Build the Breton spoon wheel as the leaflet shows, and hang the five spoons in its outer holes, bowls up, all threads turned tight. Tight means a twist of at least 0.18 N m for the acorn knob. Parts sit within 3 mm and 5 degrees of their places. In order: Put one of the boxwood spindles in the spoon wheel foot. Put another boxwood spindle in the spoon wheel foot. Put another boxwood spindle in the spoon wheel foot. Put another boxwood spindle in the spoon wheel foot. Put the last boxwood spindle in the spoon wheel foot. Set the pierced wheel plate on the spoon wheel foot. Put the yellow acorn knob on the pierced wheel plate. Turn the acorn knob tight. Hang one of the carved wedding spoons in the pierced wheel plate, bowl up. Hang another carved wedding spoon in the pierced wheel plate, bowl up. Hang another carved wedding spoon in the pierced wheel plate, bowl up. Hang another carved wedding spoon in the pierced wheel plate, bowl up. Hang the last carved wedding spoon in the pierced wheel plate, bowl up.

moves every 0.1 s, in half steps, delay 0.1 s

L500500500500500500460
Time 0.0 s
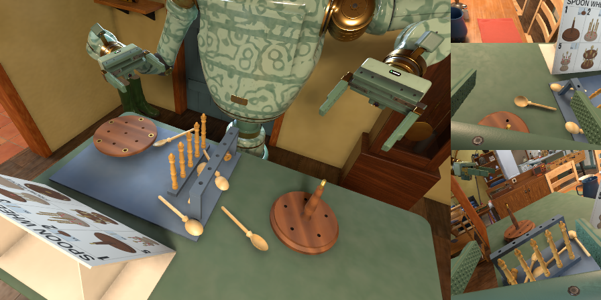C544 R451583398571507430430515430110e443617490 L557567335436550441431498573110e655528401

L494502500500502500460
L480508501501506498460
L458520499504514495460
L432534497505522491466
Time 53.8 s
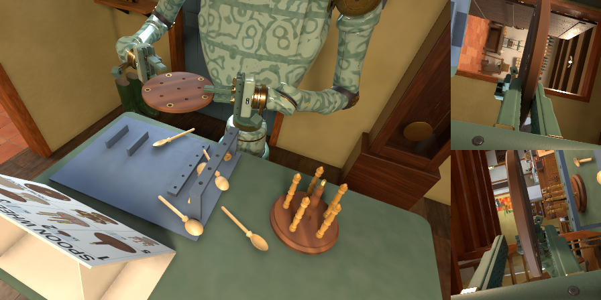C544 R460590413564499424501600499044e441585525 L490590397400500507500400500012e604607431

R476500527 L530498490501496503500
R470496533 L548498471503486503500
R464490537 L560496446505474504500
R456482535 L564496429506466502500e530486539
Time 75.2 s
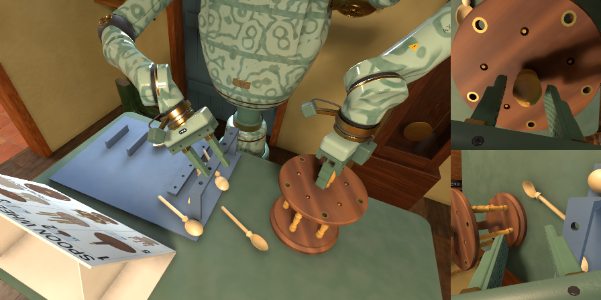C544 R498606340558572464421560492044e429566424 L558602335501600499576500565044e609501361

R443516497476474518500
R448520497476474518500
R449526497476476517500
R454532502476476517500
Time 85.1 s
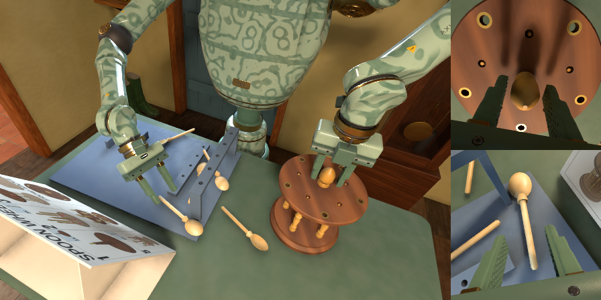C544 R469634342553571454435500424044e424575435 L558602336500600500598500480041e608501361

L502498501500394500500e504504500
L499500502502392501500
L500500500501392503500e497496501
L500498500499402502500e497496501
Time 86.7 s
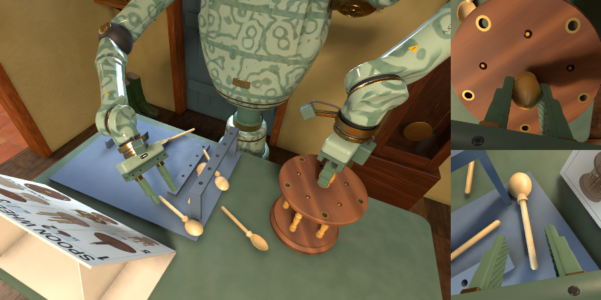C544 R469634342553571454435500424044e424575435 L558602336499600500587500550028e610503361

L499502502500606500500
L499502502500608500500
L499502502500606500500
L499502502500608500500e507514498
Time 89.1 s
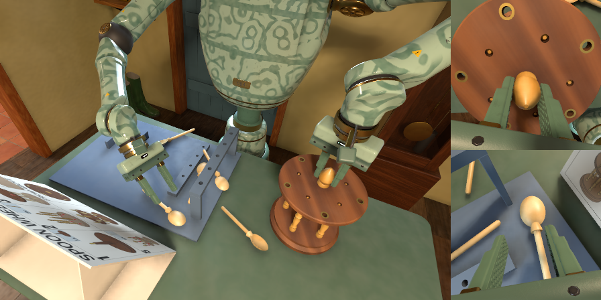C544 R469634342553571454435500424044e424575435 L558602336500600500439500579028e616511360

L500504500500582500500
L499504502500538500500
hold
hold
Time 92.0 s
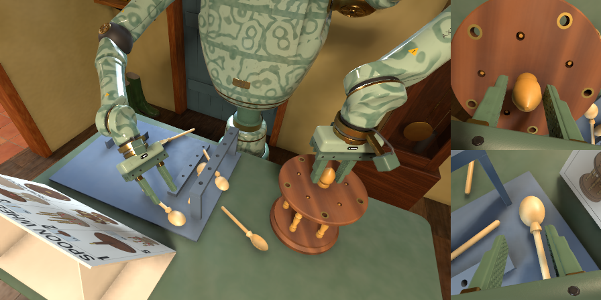C544 R469634342553571454435500424044e424575435 L558603336499600501403500476042e609502361

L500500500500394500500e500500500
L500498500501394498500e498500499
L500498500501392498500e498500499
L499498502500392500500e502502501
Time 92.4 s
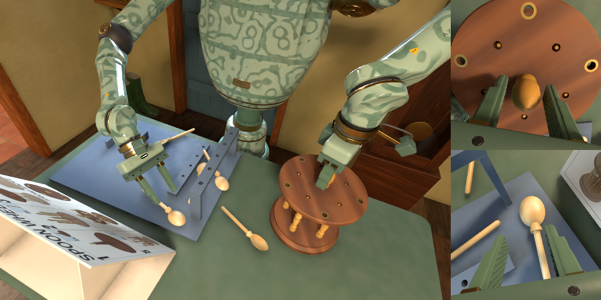C544 R469634342553571454435500424044e424575435 L558603336500600502447501415042e608502361

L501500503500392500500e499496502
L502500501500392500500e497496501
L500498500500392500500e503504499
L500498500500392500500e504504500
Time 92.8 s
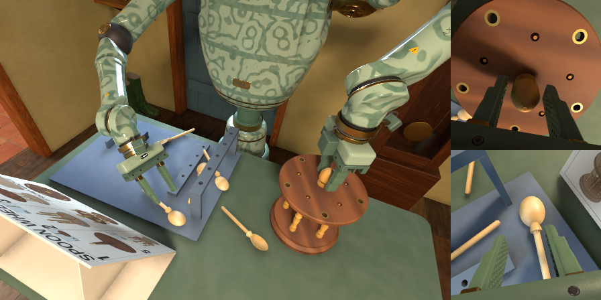C544 R469634342553571454435500424044e424575435 L558603336499600501523502403042e608502361

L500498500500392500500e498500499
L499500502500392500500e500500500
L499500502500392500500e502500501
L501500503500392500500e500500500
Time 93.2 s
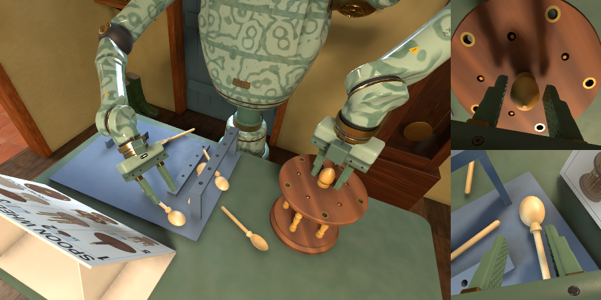C544 R469634342553571454435500424044e424575435 L558603336499600501585501448042e608502361

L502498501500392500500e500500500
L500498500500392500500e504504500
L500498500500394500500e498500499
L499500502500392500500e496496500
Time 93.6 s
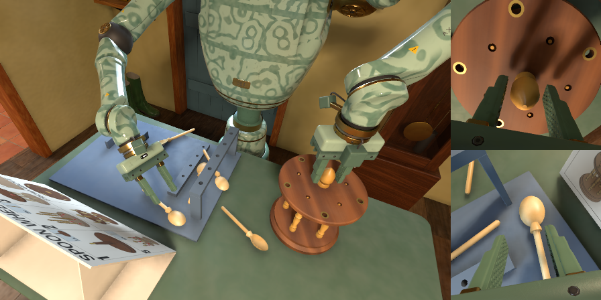C544 R469634342553571454435500424044e424575435 L558603336499600500595500533042e608502361

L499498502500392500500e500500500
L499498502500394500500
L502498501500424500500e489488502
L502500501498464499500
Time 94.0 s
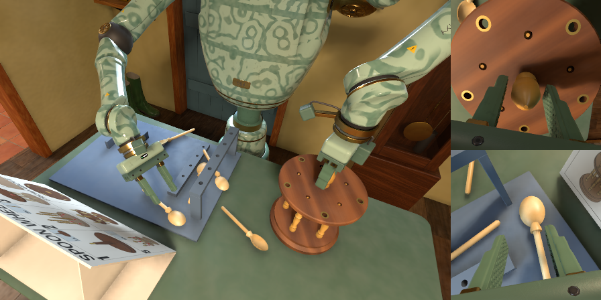C544 R469634342553571454435500424044e424575435 L558602336500600501559500581042e606500361

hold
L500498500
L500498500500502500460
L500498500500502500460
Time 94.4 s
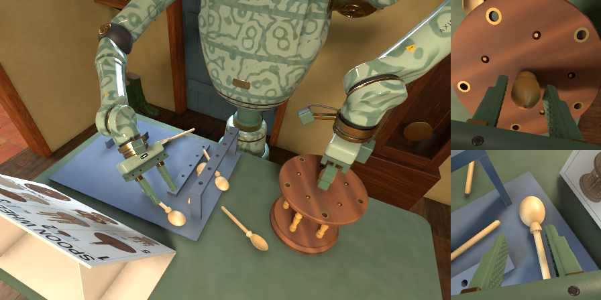C544 R469634342553571454435500424044e424575435 L558602336500600500556500583029e606500361

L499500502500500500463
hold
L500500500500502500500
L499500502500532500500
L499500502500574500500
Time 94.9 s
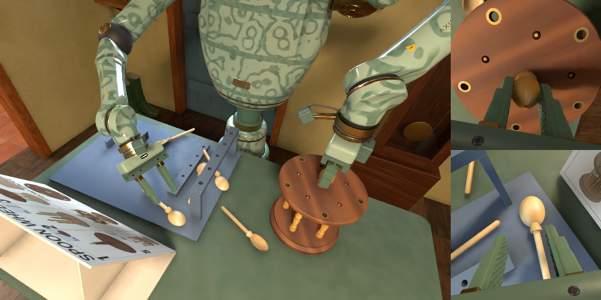C544 R469634342553571454435500424044e424575435 L558602336500600500558500581028e607500361

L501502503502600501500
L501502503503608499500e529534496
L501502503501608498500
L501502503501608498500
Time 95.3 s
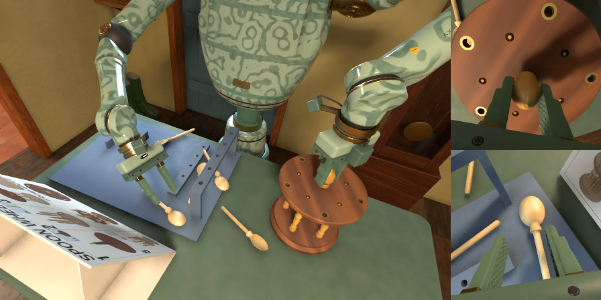C544 R469634342553571454435500424044e424575435 L558602336499600500597501523028e613506360

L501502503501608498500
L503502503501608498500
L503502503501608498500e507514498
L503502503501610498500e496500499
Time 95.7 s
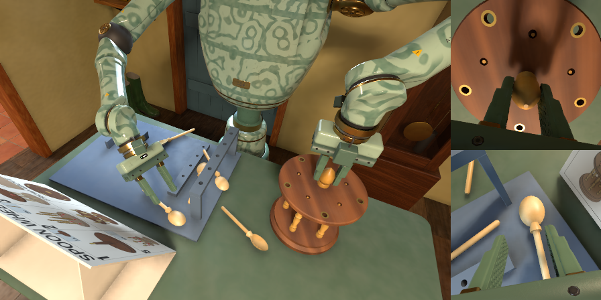C544 R469635342553571454435500424044e424575435 L558602336499600500585501448028e616510360

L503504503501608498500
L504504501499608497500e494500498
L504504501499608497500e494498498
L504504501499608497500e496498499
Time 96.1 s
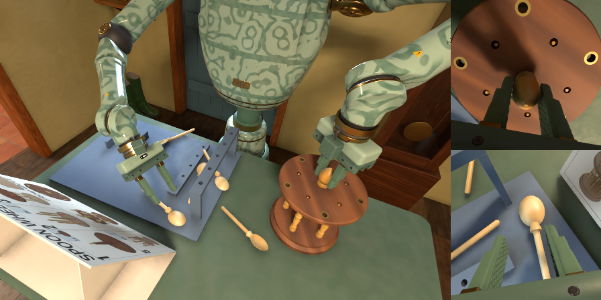C544 R469634342553571454435500424044e424575435 L557602336499600500524501403028e615510360

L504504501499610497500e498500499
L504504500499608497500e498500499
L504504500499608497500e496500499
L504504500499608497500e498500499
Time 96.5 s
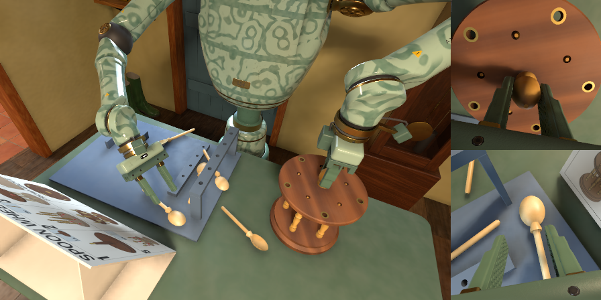C544 R469634342553571454435500424044e424575435 L557602336499600501447500415028e615510360

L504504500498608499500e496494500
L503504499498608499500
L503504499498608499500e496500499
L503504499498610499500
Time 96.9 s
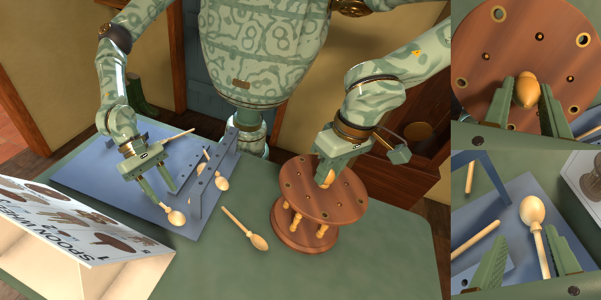C544 R469634342553571454435500424044e424575435 L558602336499600500403499477028e615510360

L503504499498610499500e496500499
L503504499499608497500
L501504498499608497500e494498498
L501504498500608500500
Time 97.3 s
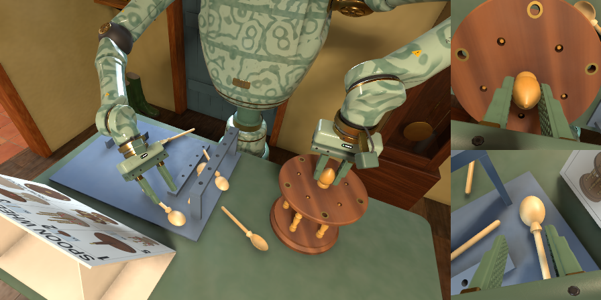C544 R469634342553571454435500424044e424575435 L558602336499600500415499553028e615510360

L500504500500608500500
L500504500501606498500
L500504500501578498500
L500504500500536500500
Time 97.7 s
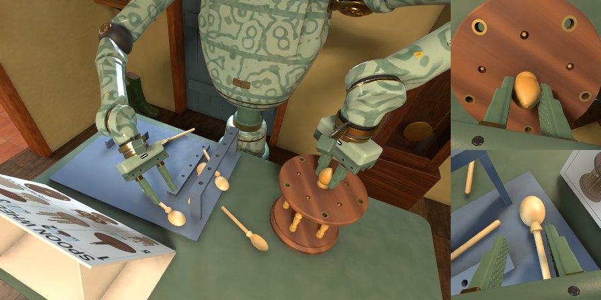C544 R469634342553571454435500424044e424575435 L558602336499600500475500597028e617513360

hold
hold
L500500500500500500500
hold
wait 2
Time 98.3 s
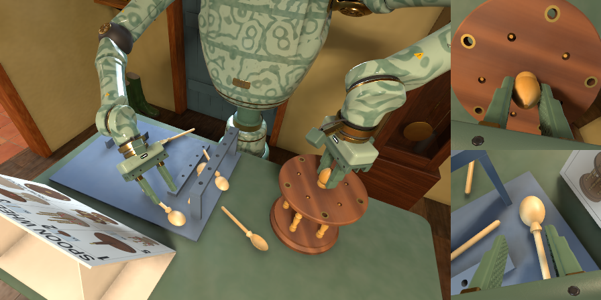C544 R469634342553571454435500424044e424575435 L558602336499600500483500599028e617513360

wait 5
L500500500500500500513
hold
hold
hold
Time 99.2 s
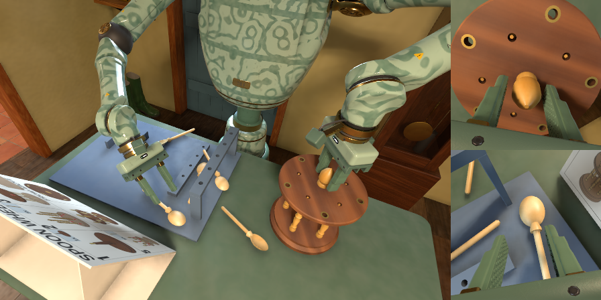C544 R469634342553571454435500424044e424575435 L558603336499600500483500599041e617513360

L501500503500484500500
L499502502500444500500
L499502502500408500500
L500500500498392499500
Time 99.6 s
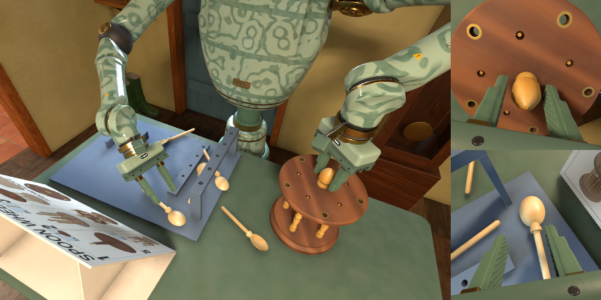C544 R469634342553571454435500424044e424575435 L558603336499600501449499586041e615511360

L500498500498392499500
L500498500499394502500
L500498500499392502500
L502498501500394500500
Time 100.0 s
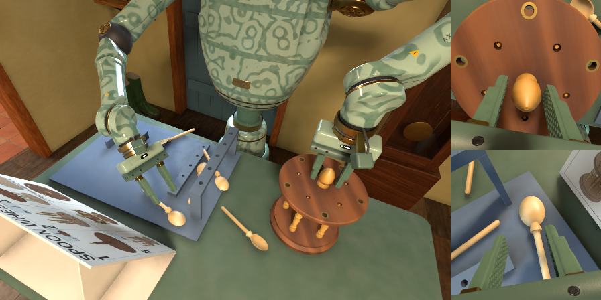C544 R469634342553571454435500424044e424575435 L558603336499600500401499515041e612505360

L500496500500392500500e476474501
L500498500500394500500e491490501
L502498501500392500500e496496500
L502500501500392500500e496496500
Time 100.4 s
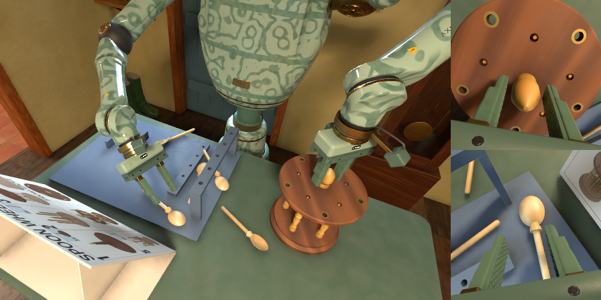C544 R469635342553571454435500424044e424575435 L558603336499600500414500449041e609502361

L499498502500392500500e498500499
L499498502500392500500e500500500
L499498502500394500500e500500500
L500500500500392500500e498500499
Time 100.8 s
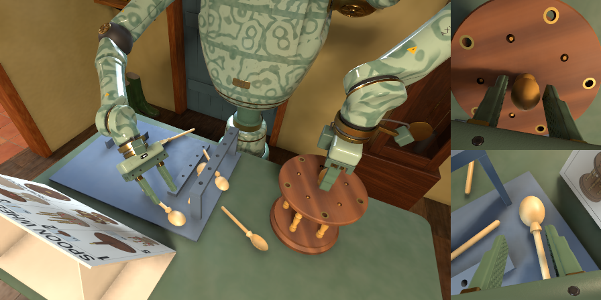C544 R469634342553571454435500424044e424575435 L558603336500600500475500403041e608502361

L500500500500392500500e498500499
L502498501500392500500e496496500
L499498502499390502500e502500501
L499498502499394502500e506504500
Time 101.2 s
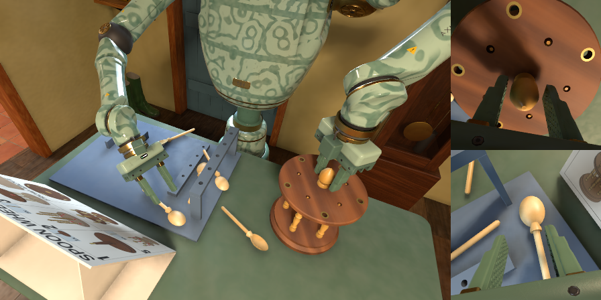C544 R469634342553571454435500424044e424575435 L558603336500600500552500414041e608501361

L501500503500394500500e500500500
L502498501500392500500e500500500
L500498500500392500500e500500500
L500498500499392502500e502500501
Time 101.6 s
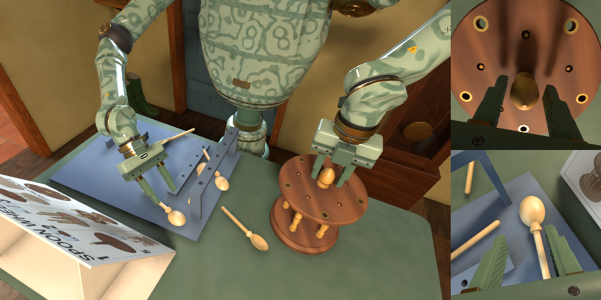C544 R469634342553571454435500424044e424575435 L558603336500600501597500475041e608502361

L499500502499392502500e500500500
L499498502500390500500e500500500
L499498502500392500500e496496500
L500498500499392502500e502500501
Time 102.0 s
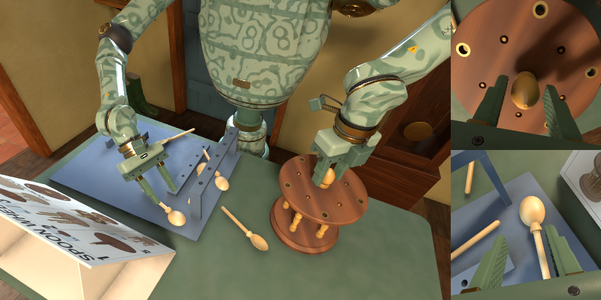C544 R469634342553571454435500424044e424575435 L558602336500600500580500559041e608501361

L500498500499408502500
L502500501500450500500e497496501
hold
L499500502500498500500
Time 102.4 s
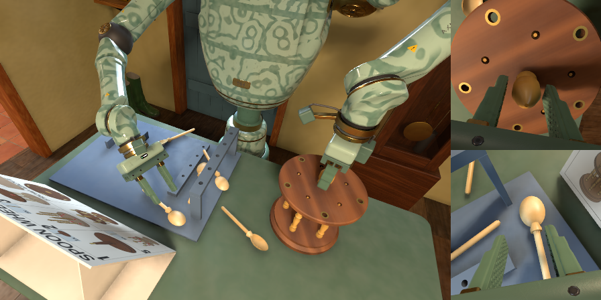C544 R469635342553571454435500424044e424575435 L558603336500600500557500582041e607501361

hold
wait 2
L502500501500500500460
L502500501500500500460
L500498500500500500460
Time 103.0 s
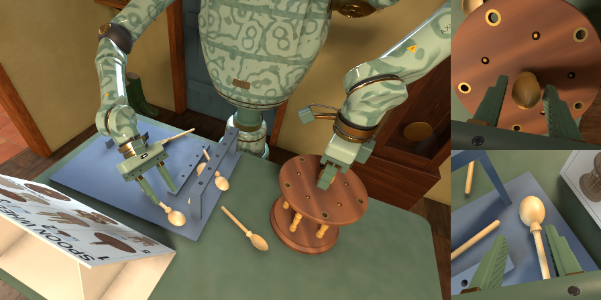C544 R469634342553571454435500424044e424575435 L558603336499600500557500582028e608501361

L500498500
L500498500500504500500
L500498500500536500500
L499500502500576500500
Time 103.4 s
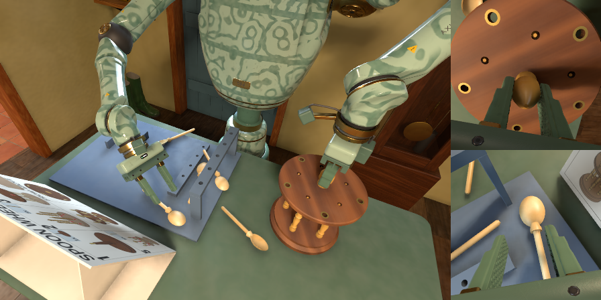C544 R469634342553571454435500424044e424575435 L558603336499600500565500576028e608501361

L501500503500600500500
L501500503500608500500e529532498
L501500503500608500500
L501500503500606500500
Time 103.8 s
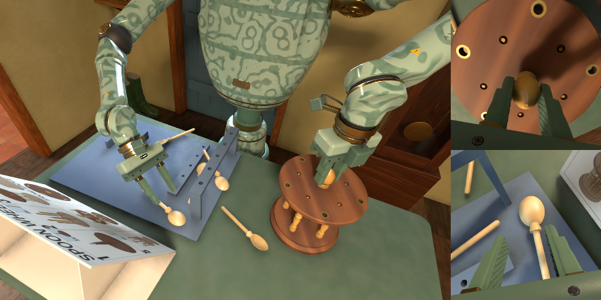C544 R469634342553571454435500424044e424575435 L558602336499600500599501511028e613507360

L501500503500608500500
L503500503500608500500e511514500
L503502503500606500500e500500500
L503502503500608500500
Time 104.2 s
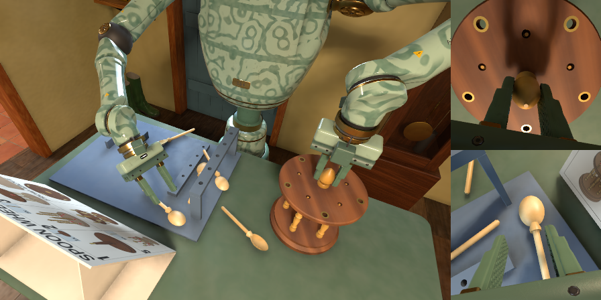C544 R469634342553571454435500424044e424575435 L558602336498600500578501438028e615510360

L504502501501608498500e498498499
L504502501500606500500
L504502501498608499500e496494500
L504502500498608499500
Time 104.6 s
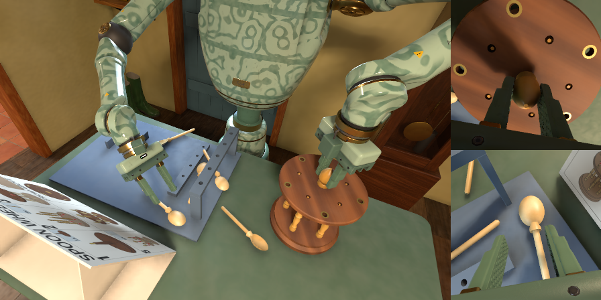C544 R469634342553571454435500424044e424575435 L558602336498600501501501400028e615510360

L504502500499608497500e498498499
L504502500498608499500e496498499
L504502500498608499500e496498499
L503502499498606499500e498502499
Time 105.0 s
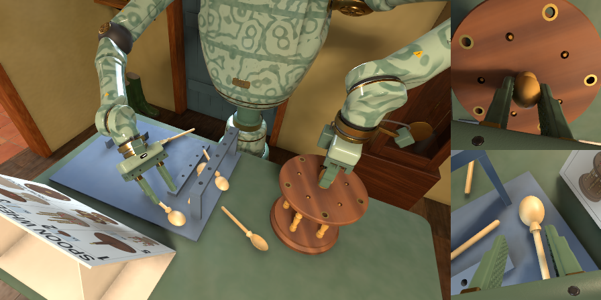C544 R469634342553571454435500424044e424575435 L558602336499600501438500421028e615510360

L503502499498608499500e498502499
L503502497498608499500e494494500
L503502497498608499500
L503502497498608499500e498500499
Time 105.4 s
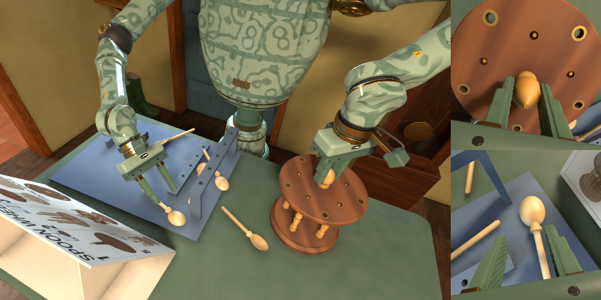C544 R469634342553571454435500424044e424575435 L558603336499600501401499489028e615510360

L501502498500606500500
L501502498500606500500e498500499
L501502498499608502500
L501502498500608500500
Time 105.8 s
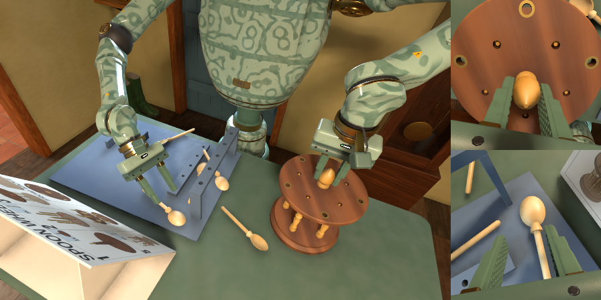C544 R469634342553571454435500424044e424575435 L558603336500600501428499569028e615510360

L500502500500608500500
L498504499499604502500
L498502499499572502500
L498502499500530500500
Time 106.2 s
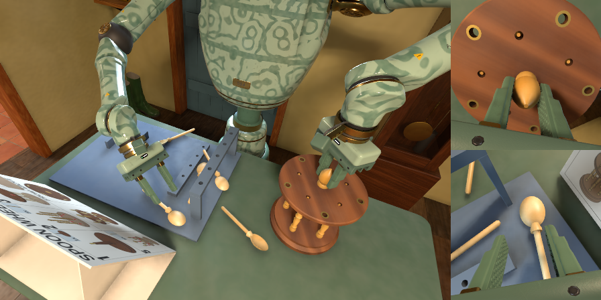C544 R469634342553571454435500424044e424575435 L558603336500600501481499598028e617514360

hold
hold
L500500500500500500500
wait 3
L500500500500498500514
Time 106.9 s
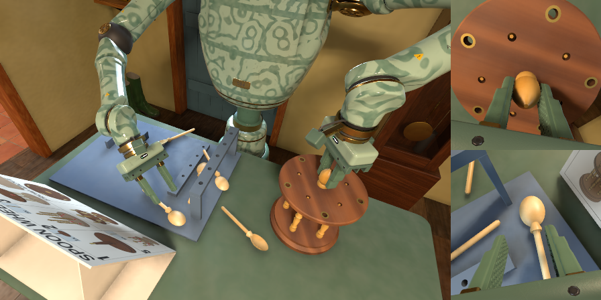C544 R469634342553571454435500424044e424575435 L558603336500600501482499598028e617514360

hold
hold
hold
L499498502500490500500
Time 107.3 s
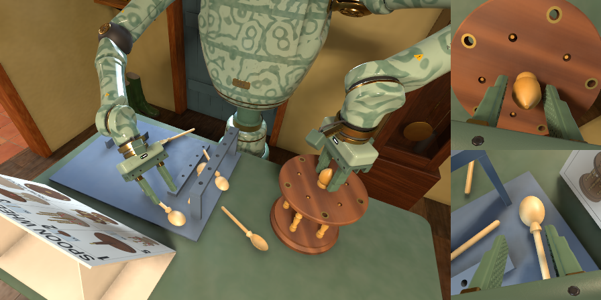C544 R469634342553571454435500424044e424575435 L558603336500600501482499598042e617514360

L497500501499452502500
L497502501499414502500e478466500
L500500500500396500500
L500498500500392500500
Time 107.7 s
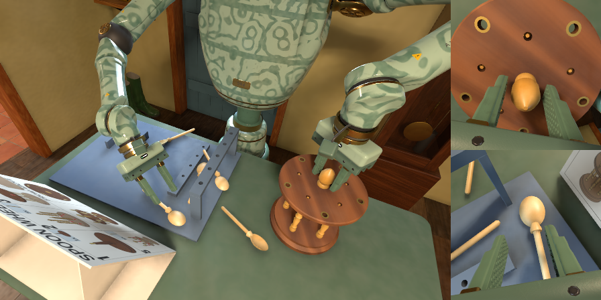C544 R469634342553571454435500424044e424575435 L558603336499600501435499576042e614509360

L501498503500394500500
L502498501500394500500e485482501
L500498500500394500500
L500500500500392500500
